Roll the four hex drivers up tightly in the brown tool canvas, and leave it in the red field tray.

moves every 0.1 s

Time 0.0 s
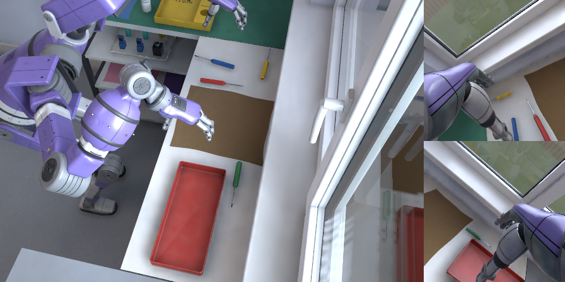C556 R479734415500600500600500493096t515488623i521606624m504606625r487607622e408728375 L504739519500600500400500507096t515512623i521394624m504394625r487393622e453723584

hold
B500501494
B499504479
B498507461
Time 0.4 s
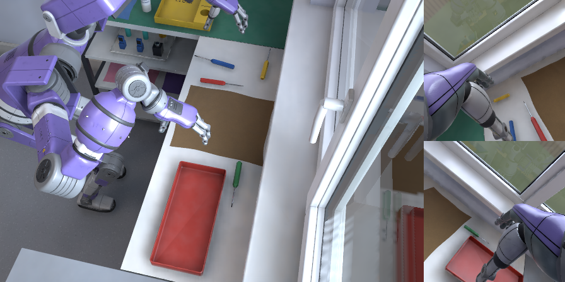C556 R476734411500600500599500489096t515488623i521606624m504606625r487607622e405728374 L505739515500600500401500512096t515512623i521394624m504394625r487393622e455723583

B497509453
B497509455
B498506470
hold
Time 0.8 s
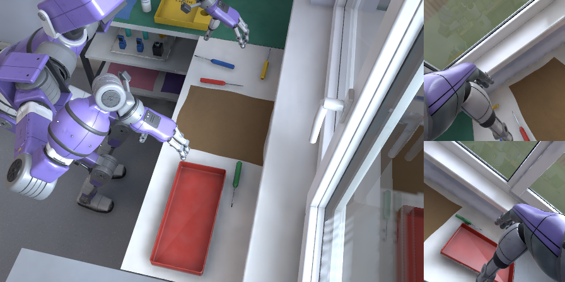C556 R464734402500600500597500477096t515488623i521606624m504606625r487607622e389728373 L505739501500600500403500523096t515512623i521394624m504394625r487393622e464723574

hold
hold
hold
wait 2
Lm500503500
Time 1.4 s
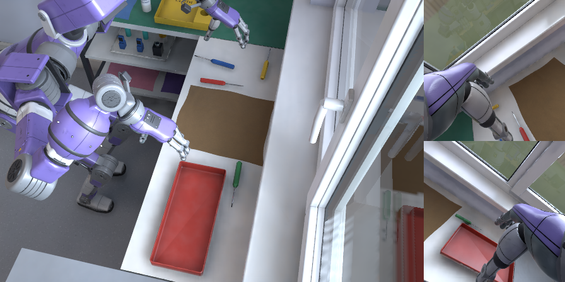C556 R465734402500600500597500478096t515488623i521606624m504606625r487607622e389728373 L505739502500600500403500522096t515512623i521394624m504394625r487393622e464723574

Li498500500m500520498r500513502
Li496500500m500547483r500540494
Li495500500m502555459r502561468
Lm502537455r503549450
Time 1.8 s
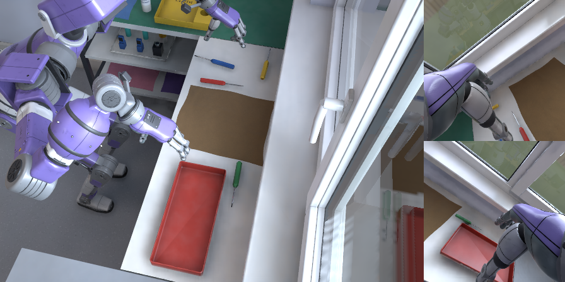C556 R465734402500600500597500478096t515488623i521606624m504606625r487607622e389728373 L505739502500600500403500522084t515512623i518395624m504432615r487424619e464723574

Li498500500m502514469r503522454
hold
Lr500500492
Rt500501500i500499500m500499500r500499500 Lt500499500i500501500m500500499r500500498
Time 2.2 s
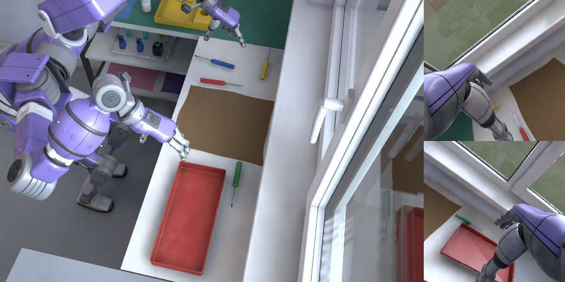C556 R465734402500600500597500478096t515488623i521606624m504606625r487607622e389728373 L505739502500600500403500522072t515512623i515395624m506457575r490460567e464723574

R502502500t500506501i500494501m500493500r500493500 L499506501500505500500t500494502i500507502
R504505501t500511501i500489501m500488500r500488500 L499514502500512500500t500489501i500512501
R504505501t500515501i500486501m500488500r500488500 L499522504500518500500t500486500i500515497
Rt500513500i500488500m500488500r500488500 L498527505500522500500t500489498i500511494
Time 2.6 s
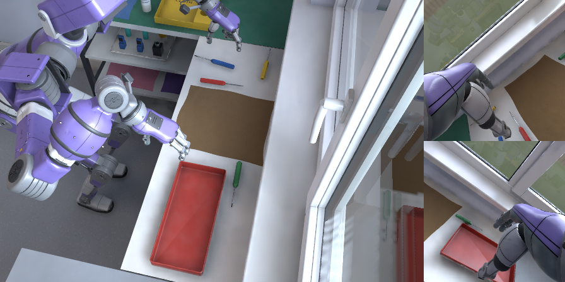C556 R466736402500600500597500478080t515499624i521594626m504595625r488595622e389729373 L505745503500600500407500538053t515501625i515409625m506457575r490460566e463728578

R501500500t500512500i500489500m500488500r500488500 L497529505500524500500t500491493i500511487
Rt500513500i500489500m500488500r500488500 L497529505499525500500t500489486i501511486
Rt500513500i500489500m500488500r500488500 L498529505499525500500t500490485i501510489
Rt500510500i500488500m500488500r500488500 L498529505500524500500t501490489i501510495
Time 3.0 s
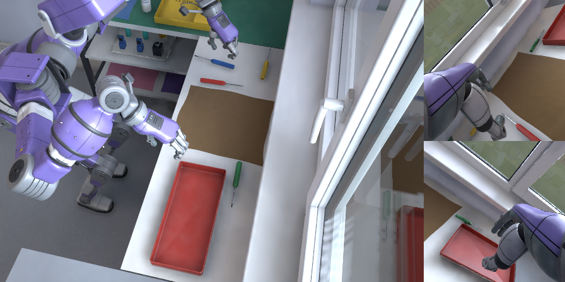C556 R466736402500600500597500478049t515516624i521579626m504580625r488580622e389729373 L504757505500600500427500569031t516486611i516424609m506457575r490460566e459737586

Rt500509500i500495500m500490500r500493500 L498529505500524500500t501490495i500502499e493513510
Rt500502500i500494500m500495500r500495500 L498529505500524501500t501493497i501504498m500500498r500500498
Rt500503500m500497500r500497500 L498529506500524501500t500498499i500502500m500500499r499500500
Rt500503499i500496499 L498529506500524500500t500499500
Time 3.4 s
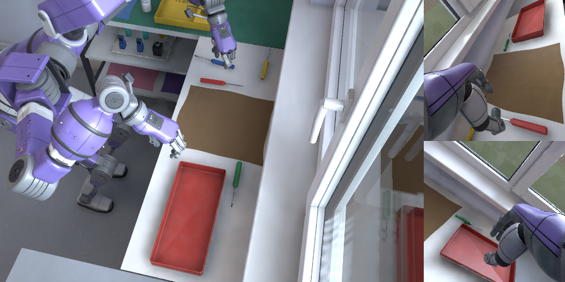C556 R466736402500600500597500478033t515522624i521570626m504570625r488571622e389729373 L503770507500600500457500590019t517477606i517430606m506457573r490460565e457743589

Rt500499500i500499500 L498528505500524500500m500500501r500500501
Rt500503500i500498500m500499500 L497529505500524500500t500496500i500504499r501500500
Rt501509498i500494499m500497499 L498529505500524500500t500501500i500501500
Rt500501500i500501500m500500499 L498529505500524500500t501500500i500499500
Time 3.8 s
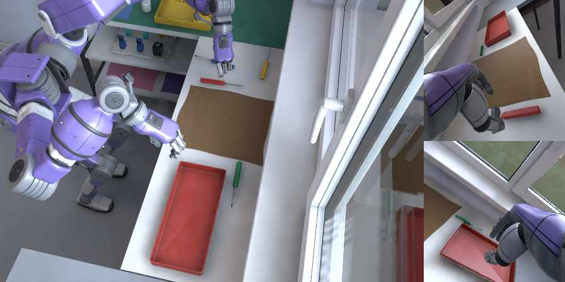C556 R466736402500600500597500478026t515527624i521567625m504568625r488570622e389729373 L502783509500600500492500600016t517476606i517432607m506457574r490460566e456750588

Rm500501500 L498525504500521500500
L498519503500516500500t500499500
Ri500501500 L499512502500511500500
hold
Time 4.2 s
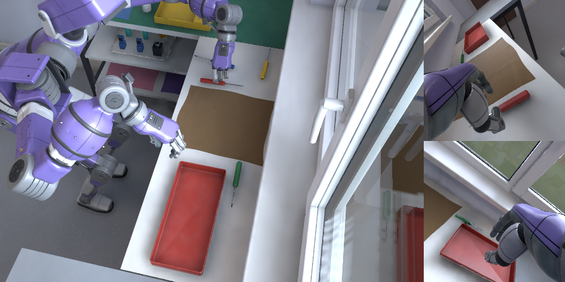C556 R466736402500600500597500478029t515525624i521569625m504569625r488570622e389729373 L501791511500600499517501599017t517476606i517430607m506457574r491460566e457754585

hold
hold
hold
R501501502501500500500
R504502506504500499500
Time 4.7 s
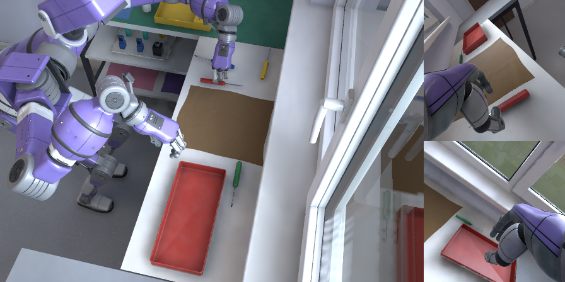C556 R466736403500600501597500478029t515525624i521569625m504569625r488570622e389729373 L501791511500600500517500598017t517475606i517430607m506457574r491460566e458754585

R507504510507499498500
R511505515510499498500
R513506520513499497500
R516507526517499497500
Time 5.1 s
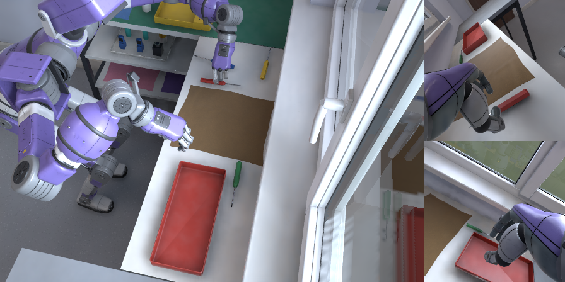C556 R471738411504598518598500479029t515525624i521569625m504569625r488570622e391730374 L501791511500600500517500598017t517475606i517430607m506457574r491460566e458754585

R518506530521499497500
R519505533525500497500
R520503536529501498500e505508501
R520500538533502499500
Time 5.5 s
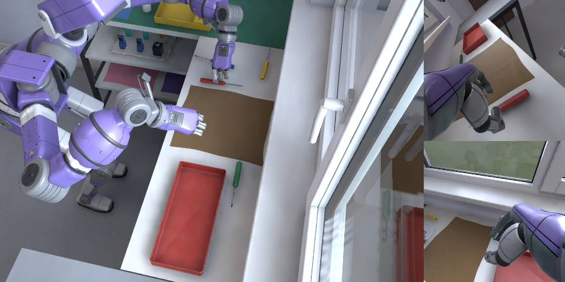C556 R480739427506584554598506480029t515525624i521569625m504569625r488570622e394734374 L501791511500600500517500598017t517475606i517430607m506457574r491460566e458754585

R521496538537504500500
R522493535541506501500
R523489529544508503500
R524486523547509506500e506519503
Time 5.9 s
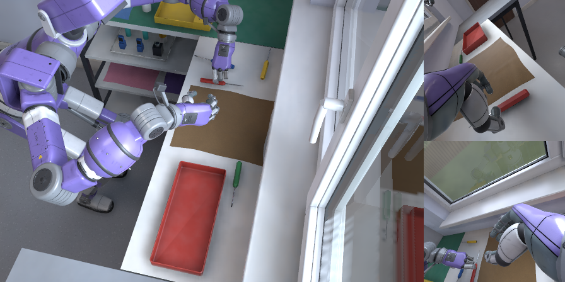C556 R490734443511537592595523480029t515525624i521569625m504569625r488570622e398742376 L501791511500600500517500598017t517475606i517430607m506457574r491460566e458754585

R527484514552511509500e504520503
R528486504556512513500e504522504
R530492494559513519500e504523505
R532501485563513525500e504522506
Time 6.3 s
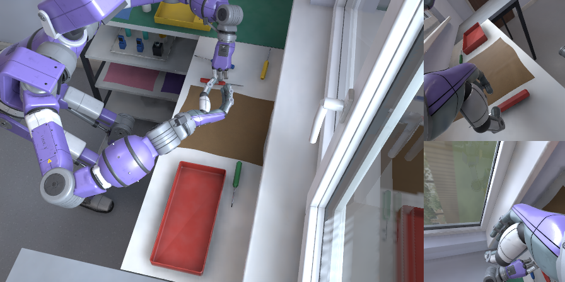C556 R503726444529462588582557497029t515525624i521569625m504569625r488570622e400751377 L501791511500600500517500598017t517475606i517430607m506457574r491460566e458754585

R533514480568512532500e505519506
R531529480571510539500 Le500497501
R525537484569508541500
R518529487566506538500
